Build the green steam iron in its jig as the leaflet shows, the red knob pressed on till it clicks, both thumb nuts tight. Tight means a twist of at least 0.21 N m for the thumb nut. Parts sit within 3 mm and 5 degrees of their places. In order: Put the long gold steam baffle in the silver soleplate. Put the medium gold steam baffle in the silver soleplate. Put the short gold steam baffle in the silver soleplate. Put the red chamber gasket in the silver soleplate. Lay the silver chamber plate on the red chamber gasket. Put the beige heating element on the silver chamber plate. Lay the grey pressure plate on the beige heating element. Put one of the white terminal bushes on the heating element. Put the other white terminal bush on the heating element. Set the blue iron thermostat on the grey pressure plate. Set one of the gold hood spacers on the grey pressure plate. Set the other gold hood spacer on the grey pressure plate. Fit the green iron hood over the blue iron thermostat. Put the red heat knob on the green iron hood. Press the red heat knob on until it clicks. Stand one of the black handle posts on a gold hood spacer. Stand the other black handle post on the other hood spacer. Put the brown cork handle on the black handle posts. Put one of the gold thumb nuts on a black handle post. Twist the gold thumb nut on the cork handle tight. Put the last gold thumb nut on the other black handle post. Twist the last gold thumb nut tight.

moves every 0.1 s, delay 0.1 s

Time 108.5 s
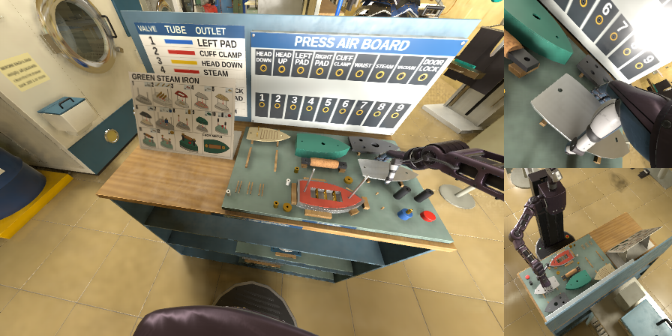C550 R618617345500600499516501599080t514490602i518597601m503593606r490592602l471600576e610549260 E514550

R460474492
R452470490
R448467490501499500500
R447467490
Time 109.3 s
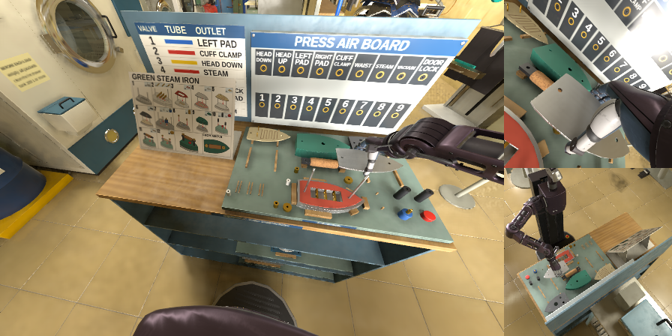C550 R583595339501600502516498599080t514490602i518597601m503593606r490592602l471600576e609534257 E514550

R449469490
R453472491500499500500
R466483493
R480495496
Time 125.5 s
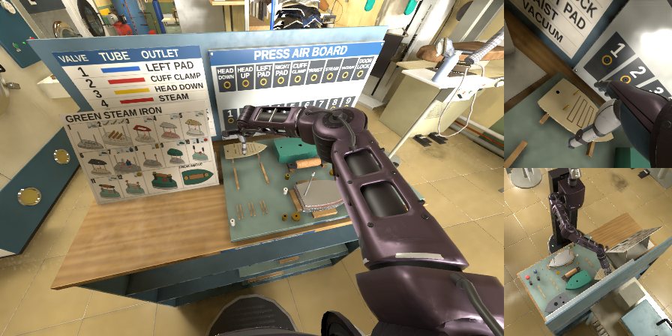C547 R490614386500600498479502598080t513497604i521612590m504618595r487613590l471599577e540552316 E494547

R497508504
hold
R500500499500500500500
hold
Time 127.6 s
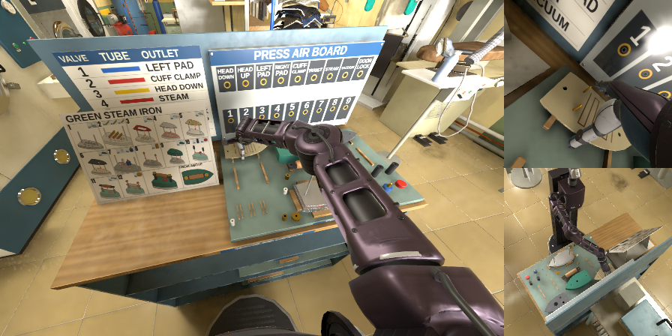C547 R489623387500600499479501598080t513497604i521613590m504618595r487613590l471600576e536558316 E494547

Ri498495504m499492505r501493505
Ri499495504m499492504r501493504
Ri499494504m500492504r501492504
Rm500492504r501492504
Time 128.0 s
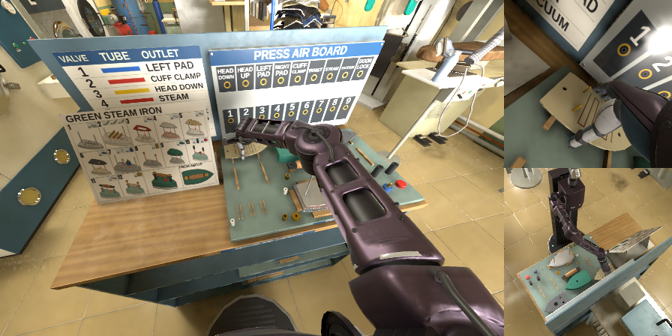C547 R489623388500600499479501598080t513497604i519605596m503606602r488603597l471600576e536558316 E494547

Rm500492503r501492503
Ri500495503m500493502r501492503
Ri500495503m500492503r501492503
Ri500495503m501491502r501492503
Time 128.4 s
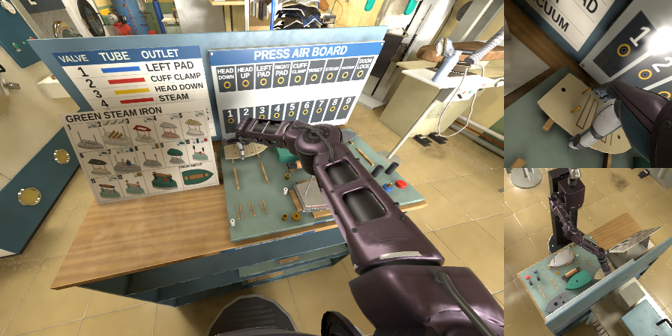C547 R489623388500600499479501598080t513495604i518601599m503598605r489597600l471600576e536558316 E494547

Ri500495503m501491502r501492503
Ri499495503r501492502
Ri499495502m500492502r501492502
hold
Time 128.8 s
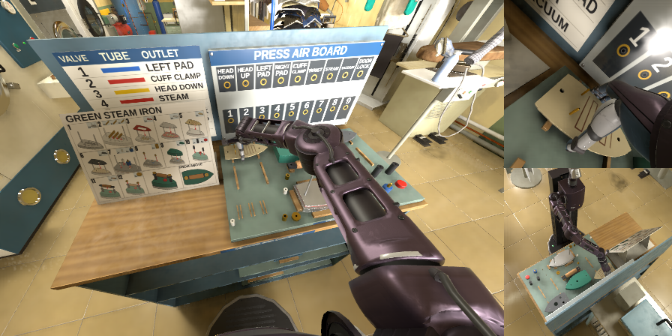C547 R489623388500600499479501598080t514492603i518597601m504594606r489592601l471600576e536558316 E494547

Ri499494502r500494501
Rt499508502m500495501r500493502
Ri500496502r501493502
R500499498m500496501
R500494498i500497501m500497500
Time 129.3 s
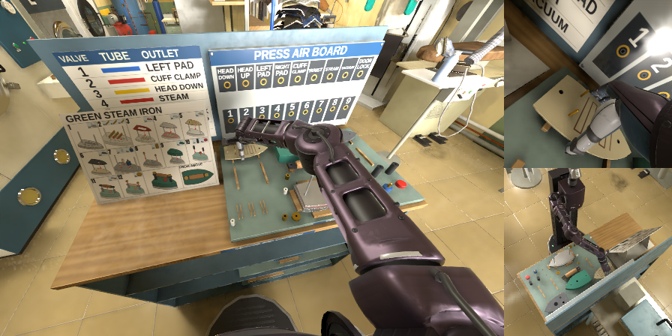C547 R489622388500600500479500598080t514490603i518594602m503591607r489590602l471600576e536558316 E494547

R500490498
R499487499
R499489499
hold
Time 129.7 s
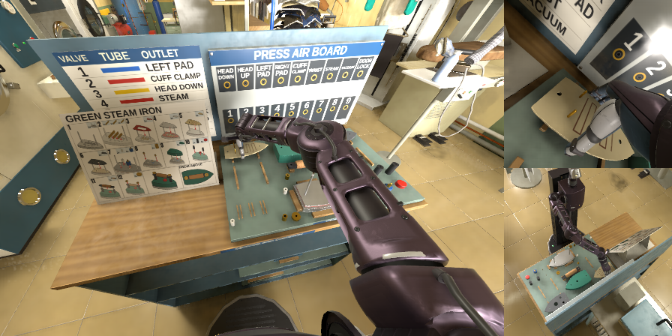C547 R489619388500600499479501598080t514488602i518592603m503590607r489588602l471600576e537556316 E494547

hold
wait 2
R499498498
hold
hold
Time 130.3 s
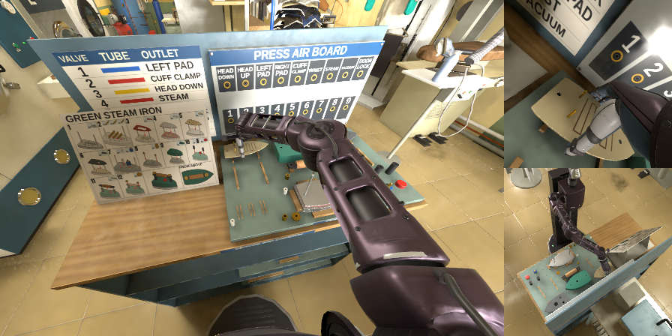C547 R489618387500600499479501598080t514488602i518592603m503590607r489588602l471600576e537555316 E494547

hold
R500490499
R499480499
R499468499
R499463498
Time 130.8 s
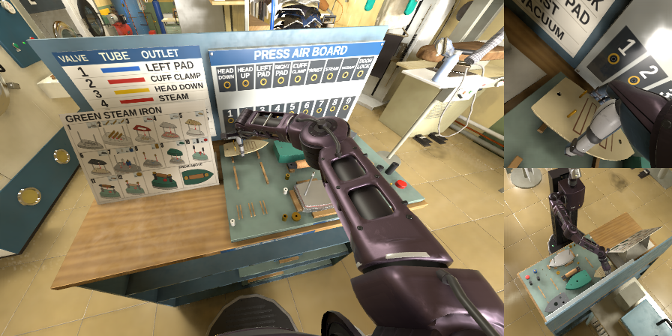C547 R489614388500600499479501598080t514488602i518592603m503590607r489588602l471600576e538552316 E494547

R499466498
R499474499
R499486499
hold
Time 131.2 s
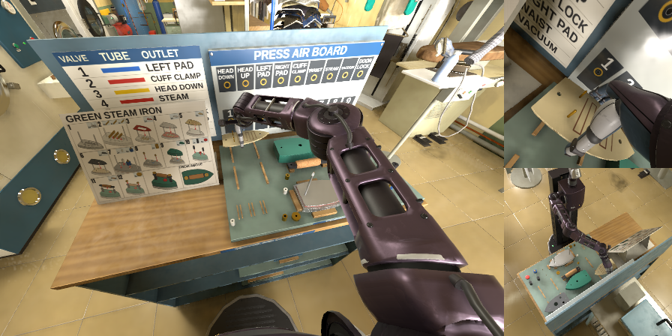C547 R489602388500600499479501598080t514488602i518592603m503590607r489588602l471600576e539546316 E494547

hold
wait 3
R500499498
hold
R500498498
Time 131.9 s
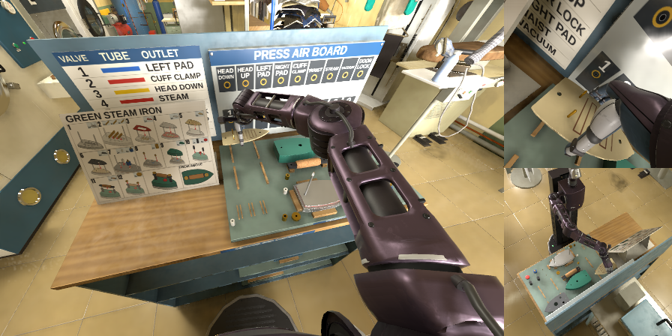C547 R489602387500600499479501598080t514488602i518592603m503590607r489588602l471600576e540546316 E494547

hold
hold
hold
B500498500
B500492500
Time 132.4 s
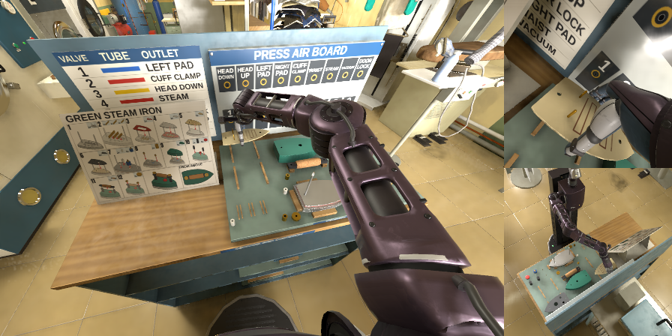C547 R489602387500600499479501598080t514488602i518592603m503590607r489588602l471600576e540546316 E494547

B501483500
B501474501
B501466501
B502459501
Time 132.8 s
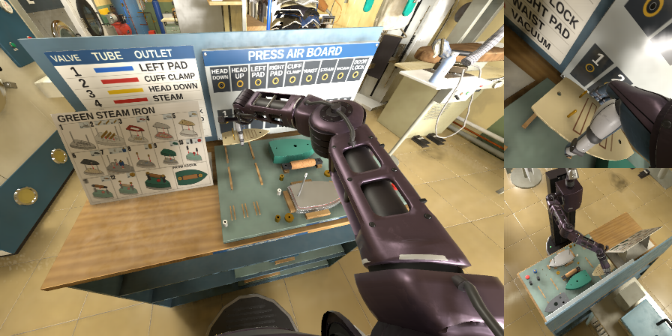C547 R489602387500600499479501598080t514488602i518592603m503590607r489588602l471600576e540546316 E494547

B502452501
B502447501
B502442501
B502439501
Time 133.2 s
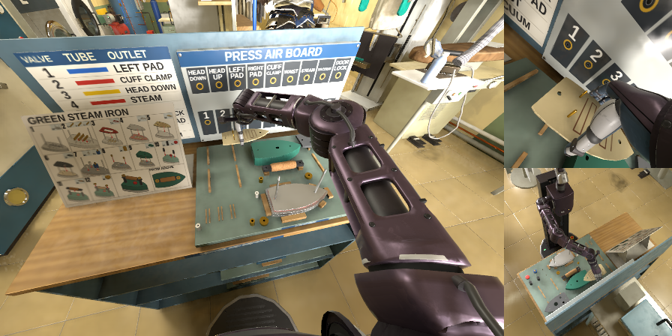C547 R489602387500600499479501598080t514488602i518592603m503590607r489588602l471600576e540546316 E494547

R500499499 B502436501
B503436501
B503437501
B502439501
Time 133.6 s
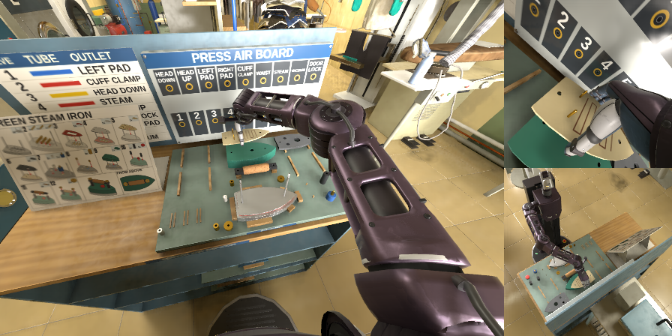C547 R489602387500600499479501598080t514488602i518593603m503590607r489588602l471600576e539546316 E494547

B502442501
B502447501
B502453501
B501459501
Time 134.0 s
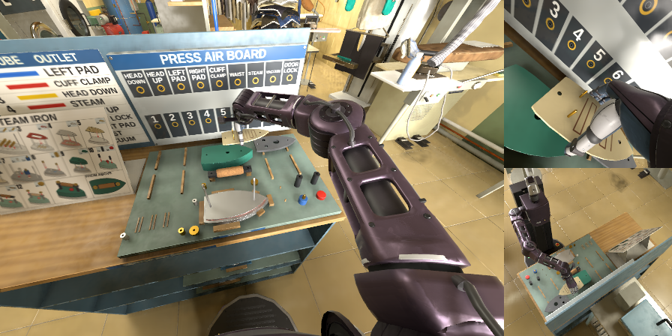C547 R489602387500600499479501598080t514488602i518593603m503590607r489588602l471600576e539546316 E494547

B501467500
B501475500
B501483500
hold
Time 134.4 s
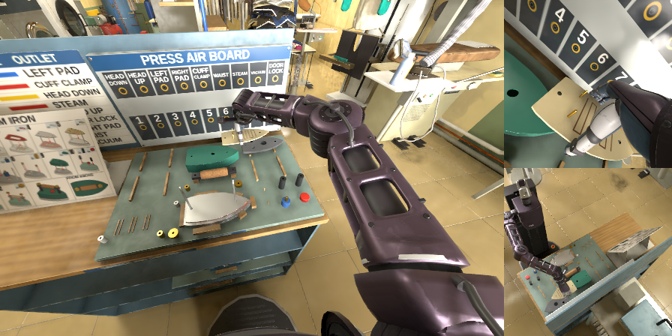C547 R488602387500600499479501598080t514488602i518593603m503590607r489588602l471600576e538546316 E494547

hold
hold
hold
hold
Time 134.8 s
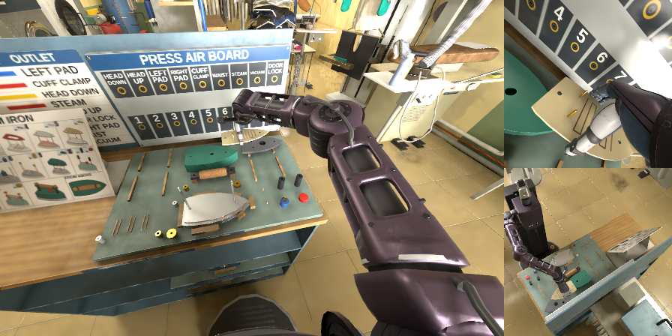C547 R489602387500600499479501598080t514488602i518593603m503590607r489588602l471600576e540546316 E494547

R496495488
R489491474501500501500
R482486460502500501500
R479483452502501501500
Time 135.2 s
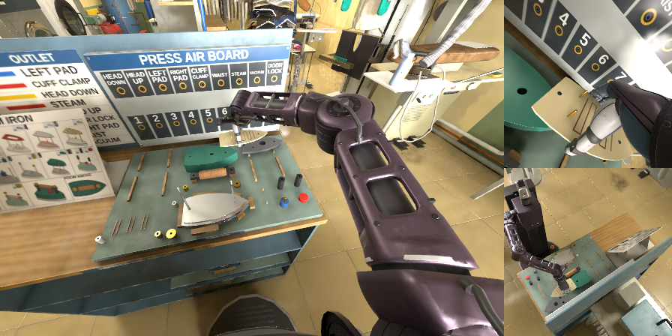C547 R486599379499600500479500598080t514488602i518593603m503590607r489588602l471600576e544541315 E494547

R477482448502501501500
R477482447502500501500
R477482447502500501500
R477481447501500502500
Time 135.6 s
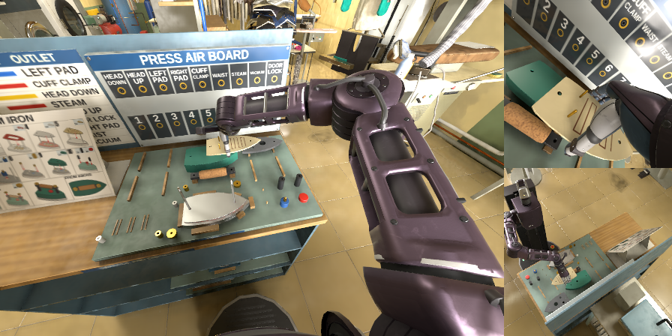C547 R477592360498600504480496598080t514488602i518593603m503590607r489588602l471600576e545531313 E494547

R477482447501501502500
R477482447501501501500
R478483450502500501500
R479485454e480477490
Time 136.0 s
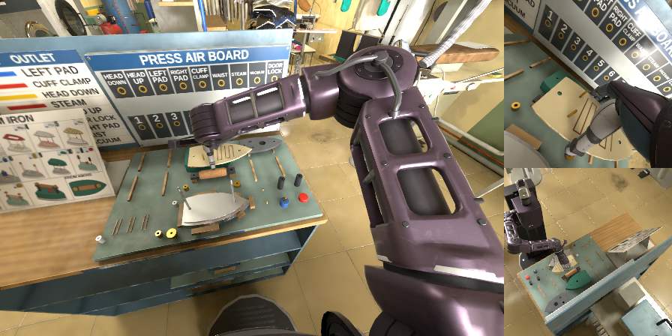C547 R469586340495600506481493598080t514488602i518593603m503590607r489588602l471600576e541524311 E494547

R485493467e482479490
R491501481500500500500e486486493
Re493495497
R499502498
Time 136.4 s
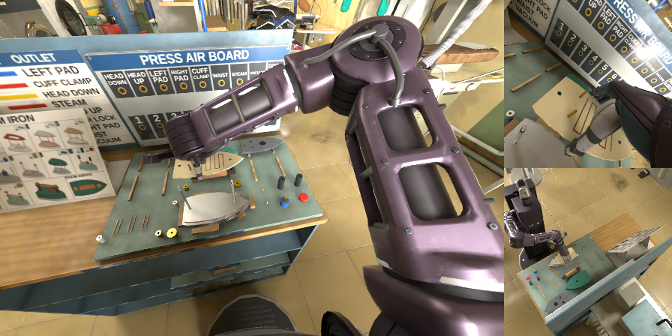C547 R465585332495600507480492598080t514488602i518593603m503590607r489588602l471600576e536518308 E494547

R500500499
hold
hold
hold
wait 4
